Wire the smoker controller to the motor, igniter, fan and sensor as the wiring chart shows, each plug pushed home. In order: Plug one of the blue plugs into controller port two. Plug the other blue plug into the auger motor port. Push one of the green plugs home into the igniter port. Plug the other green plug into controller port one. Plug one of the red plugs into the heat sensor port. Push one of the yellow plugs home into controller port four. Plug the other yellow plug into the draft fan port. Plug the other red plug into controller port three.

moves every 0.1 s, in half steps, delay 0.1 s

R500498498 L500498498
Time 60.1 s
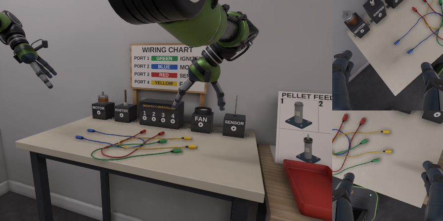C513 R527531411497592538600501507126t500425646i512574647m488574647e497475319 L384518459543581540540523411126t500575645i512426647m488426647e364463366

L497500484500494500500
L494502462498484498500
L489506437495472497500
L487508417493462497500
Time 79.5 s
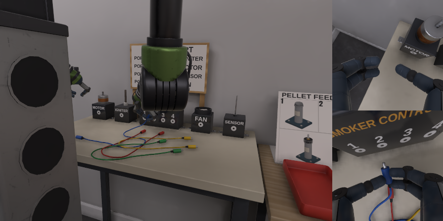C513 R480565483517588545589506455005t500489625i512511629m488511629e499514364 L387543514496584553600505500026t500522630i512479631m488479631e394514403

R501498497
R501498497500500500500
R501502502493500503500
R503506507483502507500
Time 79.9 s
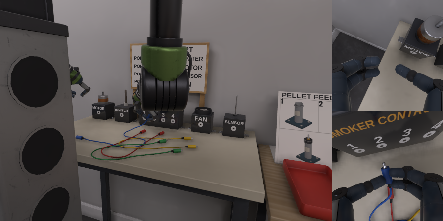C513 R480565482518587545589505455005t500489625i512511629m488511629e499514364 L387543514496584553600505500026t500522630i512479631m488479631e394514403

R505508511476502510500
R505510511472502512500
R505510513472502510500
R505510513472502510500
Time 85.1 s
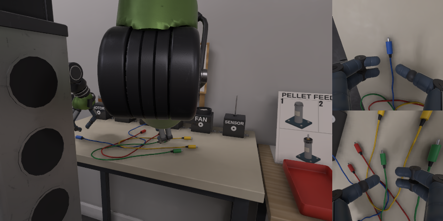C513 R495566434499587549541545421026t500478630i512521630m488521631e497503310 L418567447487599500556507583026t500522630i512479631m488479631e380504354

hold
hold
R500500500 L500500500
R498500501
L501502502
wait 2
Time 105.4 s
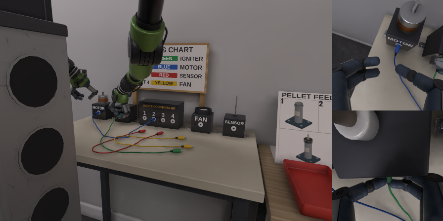C513 R440570508487598514591517462003t500491626i512512631m488510630e484489415 L399546510501585553600504492026t500522630i512479630m488479630e396514398

hold
R504498498
hold
hold
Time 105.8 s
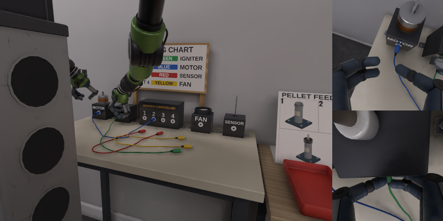C513 R440570508487598514591517462003t500491626i512512631m488510630e484490414 L399546510501585553600504492026t500522630i512479630m488479630e396514398

hold
R501500497
R500502496
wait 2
R503502501
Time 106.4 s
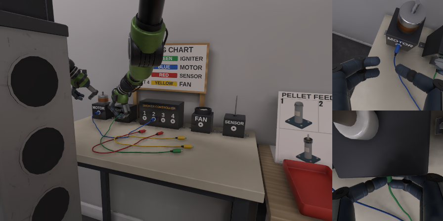C513 R440570508487598514591517462003t500491626i512512631m488510630e484490414 L399546510501585553600504492026t500522630i512479630m488479630e396514398

R505502507
R508500514
R510498518
R510498520
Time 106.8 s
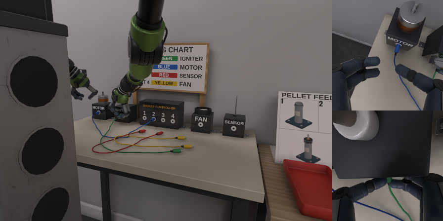C513 R440570508487598514591517462003t500491626i512512631m488510630e484489415 L399546509501585553600504492026t500522630i512479630m488479630e396514398

hold
hold
hold
hold
R507498506
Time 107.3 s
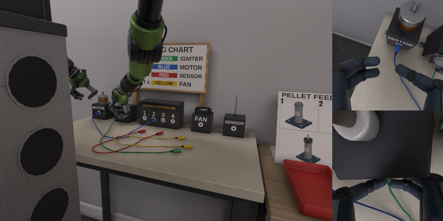C513 R440570508487598514591517462003t500491625i512512630m488510630e483488417 L399546509501585553600504492026t500522630i512479630m488479630e396514398

R502498495
R501500493 L503500501
hold
R502500495
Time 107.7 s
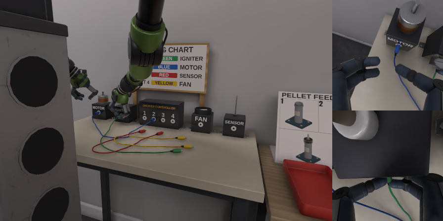C513 R440570508487598514591517462003t500491626i512512631m488510630e484490415 L399546510501585553600504492026t500522630i512479630m488479630e396514398

hold
hold
hold
hold
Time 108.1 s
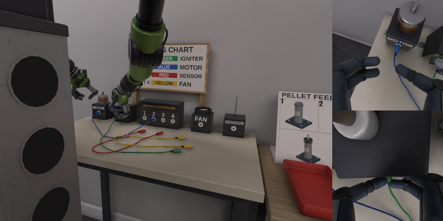C513 R440570508488598515591517462003t500491626i512512631m488510630e484490414 L399546510501585553600504492026t500522630i512479630m488479630e396514398

Rt500513492i500487493m500488493 L476496495500498504500
Rt500505497i500495497m500495497 L453492491500498506500
Rt500499500i500501500m500501500 L438490491499496507500
Rt500498500i500502500m500502500 L440490490499496507500
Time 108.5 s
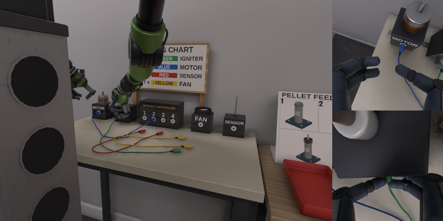C513 R440570508487598514591517462004t500490626i512512631m488510630e484490414 L394546509499585553600506493026t500522630i512479630m488479630e396514398

Rt500497500i500503500m500504500 L458494494
R500498496t500496500i500504500m500505500
R500480485t500490502i500507500m500508500
R499458472504502498500t500489503
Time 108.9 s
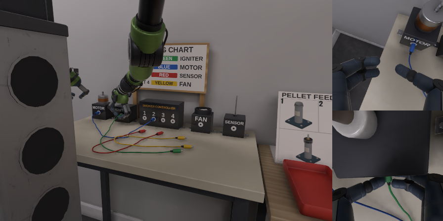C513 R440570508488598514591517461011t500487626i512516631m488514630e484490414 L387545508496585553599509494026t500522630i512479630m488479630e395514398

R497448462511504495500t500493503i500503500
R496450458523508493500t500498502i500501500
R495462461531512491500
R494474466537514489500
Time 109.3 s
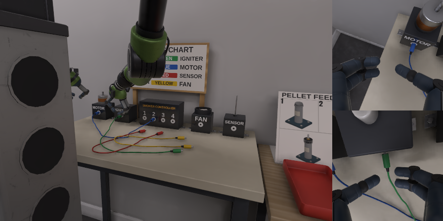C513 R439563503491597522590518460024t500479629i512520631m488519630e485498403 L387545508495585553599509494026t500522630i512479630m488479630e395514398

R495482472538514488500m500501500
R494486476538514488500
R494488481533512491500
R495490483526510494500
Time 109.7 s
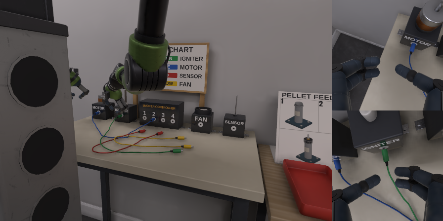C513 R438560499500591542588521457024t500479629i512520631m488520630e486506389 L387545508495585553599509494026t500522630i512479630m488479630e395514398

R497492488517506495500
hold
hold
hold
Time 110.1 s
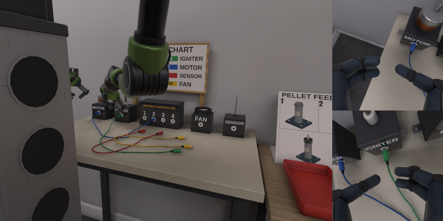C513 R438559497504586551587522456024t500479629i512520631m488520630e487508383 L387545508495585553599509494026t500522630i512479630m488479630e395514398

hold
R502502504491498504500
R505506511483498507500
R507508517476496510500
R507510521474496511500
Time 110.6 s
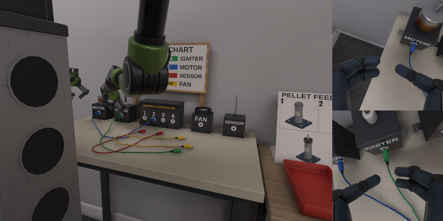C513 R438559498502588547587522456024t500479629i512520631m488520630e487508385 L387545508495585553599509494026t500522630i512479630m488479630e395514398

R507510521472496510500
R507508521472496510500
R508508520472496512500
R506510519472496512500
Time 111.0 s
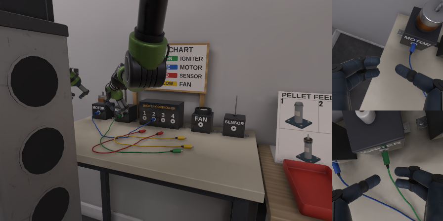C513 R439562502496594533587520454024t500479629i512520631m488520630e486504394 L387545508495585553599509494026t500522630i512479630m488479630e395514398

R506514519476496510500
R506518519478496509500
R505524517483496507500
R502526516
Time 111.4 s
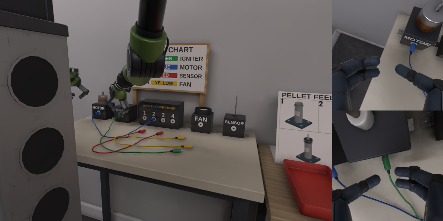C513 R439564505490598519587518454024t500479629i512520631m488520630e485498405 L387545508495585553599509494026t500522630i512479630m488479630e395514398

R502528514494498502500
R501528513498500501500
hold
R501510502
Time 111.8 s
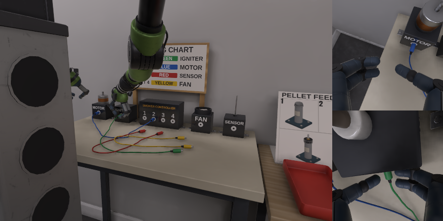C513 R439569508488598514587517454024t500479629i512520631m488520630e484492412 L387545508495585553599509494026t500522630i512479630m488479630e395514398

hold
hold
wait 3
Rt500505500i500495500m500495500
hold
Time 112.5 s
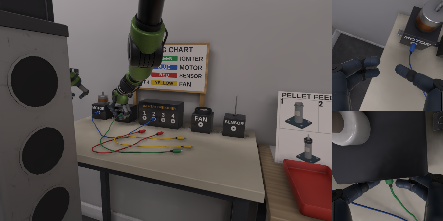C513 R439571509488598514587517454024t500479629i512520631m488520630e484490414 L387545508495585553599509494026t500522630i512479630m488479630e395514398

Ri500495500
Rt500505500i500495500m500495500
Rt500505500i500495500m500495500
Ri500495500
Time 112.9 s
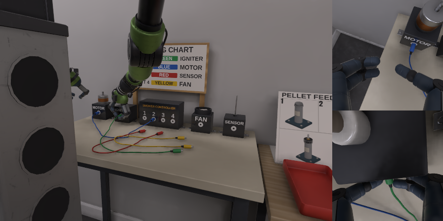C513 R439571509488598514587517454014t500484629i512515631m488515630e484490414 L387545508495585553599509494026t500522630i512479630m488479630e395514398

Rt500503498i500497498m500498499
Rt500510493i500492495m500492496
Rt500517487i500486491m500487492
Rt500518486i500485491m500485491
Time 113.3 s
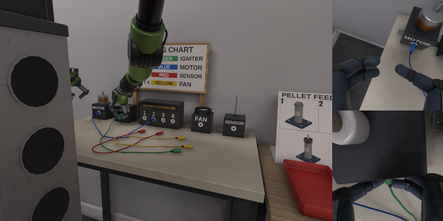C513 R440571508488598514587517454008t500487629i512513631m488513630e484490414 L387545508495585553599509494026t500522630i512479630m488479630e395514398

R501496497t500518487i500484491
L501496497
hold
hold
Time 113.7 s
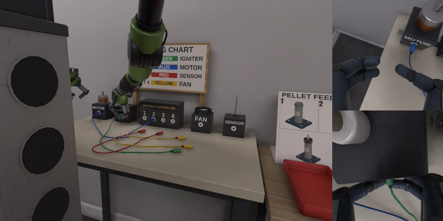C513 R439571508488598514587517454006t500489627i512512630m488512629e484491414 L387545508495585553599509494026t500522630i512479630m488479630e395514398

R501496497
Rt500516489i500485492m500486493
R502494499t500512493i500488494m500489495
R504494505m500490495
R507494512
R510494518t500513491m500489494
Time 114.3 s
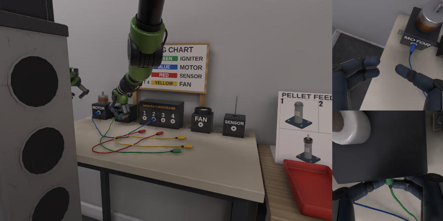C513 R439571508488598513587517454006t500489627i512512631m488512630e484490414 L387545508495585553599509494026t500522630i512479630m488479630e395514398

R510494520t500515490i500486492m500487493
Rt500517488i500485491m500485492
Rt500517487i500484490m500485491
R506494510
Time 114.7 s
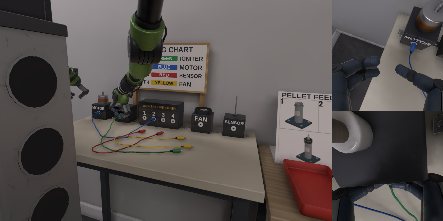C513 R440571510488598513587517454006t500489627i512512631m488512630e483488416 L387545508495585553599509494026t500522630i512479630m488479630e395514398

hold
hold
R503494503
R503494497
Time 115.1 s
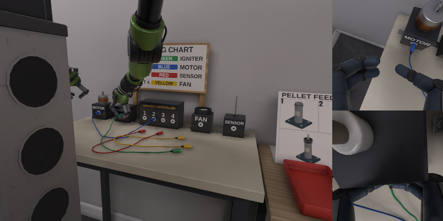C513 R440571510488598513587517454006t500490627i512512630m488512630e483488417 L387545508495585553599509494026t500522630i512479630m488479630e395514399

R501496493
R501496491
hold
hold
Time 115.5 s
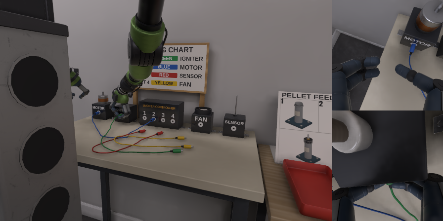C513 R440571510488598514587517454006t500490627i512512630m488512630e484490415 L387545509495585552599509494026t500522630i512479630m488479630e395514399

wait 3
Rt500514490i500486492m500487493
Rt500505496i500494496m500495497
Rt500494501i500504499m500504500
R499498492t500490503i500508500m500508501
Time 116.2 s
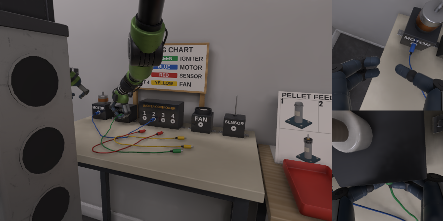C513 R440571509488598514587517454007t500488627i512512631m488512630e484490414 L387545509495585553599509494026t500522630i512479630m488479630e395514398

Rt500490503i500508500m500509501
Rm500506501
Rt500497500i500502500m500502500
hold
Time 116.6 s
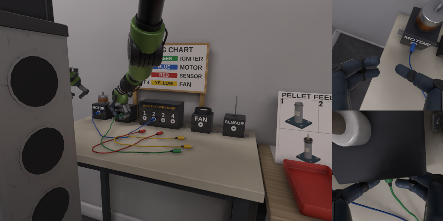C513 R440570509488598514587517454025t500478630i512520630m488521631e484490414 L387545508495585553599509494026t500522630i512479630m488479630e395514398

R501486491t500501500
R500466478
R499452466507502497500
R498448460517502493500
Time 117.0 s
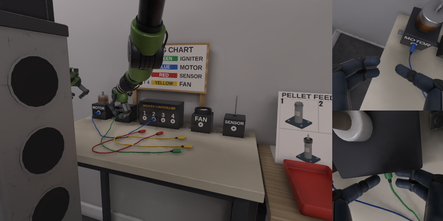C513 R439568507488598514587518454025t500479630i512520630m488520630e484492412 L387545509495585553599509494026t500522630i512479630m488479630e395514398

R496456458528504490500
R495468461534506488500
R492480466538508486500
R494486470540508486500
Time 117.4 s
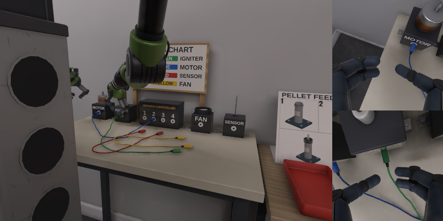C513 R439561501494595529587520454024t500479630i512520630m488520630e486502397 L387545508495585553599509494026t500522630i512479630m488479630e395514398

R496488474536506487500
R495490478530504490500
R498492484523504493500
hold
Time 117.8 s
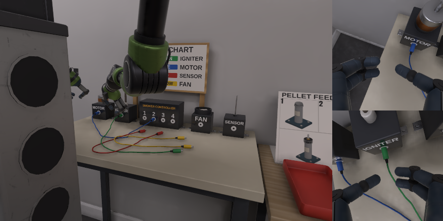C513 R438559498502588547587522455024t500479630i512520630m488520630e487508385 L387545508495585553599509494026t500522630i512479630m488479630e395514399

hold
hold
hold
R527494487500498500500 L526500478500508500500
R555488477500496500500 L551500457500516500500
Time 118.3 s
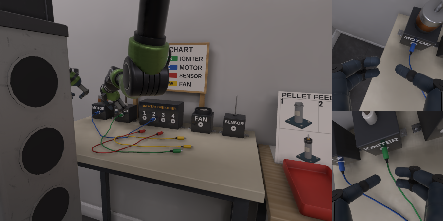C513 R438559498503586551587523455024t500479630i512520630m488520630e487509383 L387545508495585553599509494026t500522630i512479630m488479630e395514399

R589480463500494500500 L581502434499524498500
R609474455500492500500 L597500421499530498500
R620472450500492500500 L608502412497534499500
R624472449500492500500 L612504410497534499500
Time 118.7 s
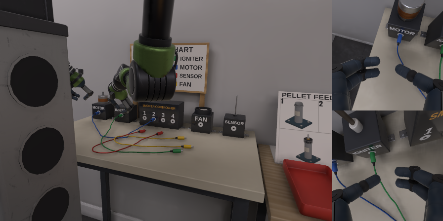C513 R450556493502586551588523458024t500479630i512520630m488520630e493511375 L398546500502585552598508483026t500522630i512479630m488479630e397514391

R624474448500492500500 L612506410497534497500
R624474448499492498500 L610506411497534497500
R624476450 L610506411497536497500
R626478450498496496500 L611508408497536497500
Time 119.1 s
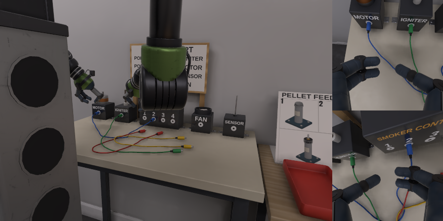C513 R470552485499586551590523462024t500479630i512520630m488520630e499514364 L417547485512586550593508464026t500522630i512479630m488479630e398513379

R626482448498496494500 L611510408497536497500
R626482448499496492500 L611514408498536494500
R626486448498498490500 L610518411498536494500
R626488448498500486500 L610520411498536494500
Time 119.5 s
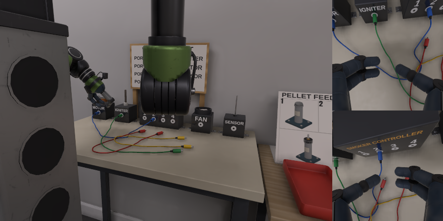C513 R491549476500586550591521465024t500479630i512520630m488520630e501514357 L436548470523587545584506446026t500522630i512479630m488479630e393512371

R626490448498500484500 L610522411496536495500
R626494448498502484500 L608524412496536495500
R626494448497502482500 L609528413496536495500
R624496450497504482500 L609530413498536494500
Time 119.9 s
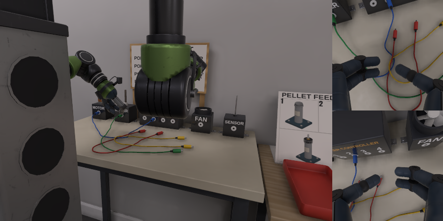C513 R512547468506586550593514465024t500479630i512520630m488520630e500514352 L455552456533587538571504430026t500522630i512479630m488479630e386511370

R622496449499504481500 L611532413498536494500
R618498451499504481500 L611534413498534494500
R602498458498502484500 L609534413497534493500
R579498467497502488500 L609536413495536493500
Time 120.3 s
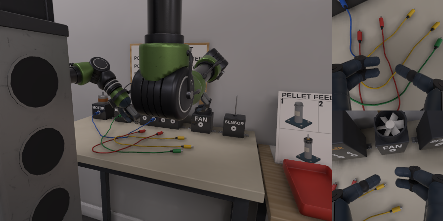C513 R533546459515586549593505464024t500479630i512520630m488520630e499514351 L473557441541586529556502417026t500522630i512479630m488479630e382512376

R548498480499502492500 L607534414495536493500
L604534418498534494500
R507498495 L589528428498528494500
R501498497499500498500 L570522445498522496500
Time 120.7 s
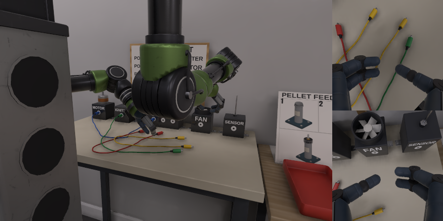C513 R543546455520585549593499463024t500479630i512520630m488520630e500514352 L491563427548585519538499408026t500522630i512479630m488479630e386513385

L544512464497514497500
hold
hold
hold
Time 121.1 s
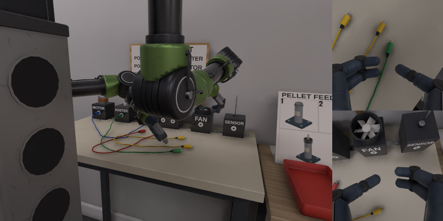C513 R544546455520585548593499463024t500479630i512520630m488520630e500514352 L501566419551585513529497404026t500522630i512479630m488479630e391514389

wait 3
R497498499 L498500501
R496498500
L496500502
hold
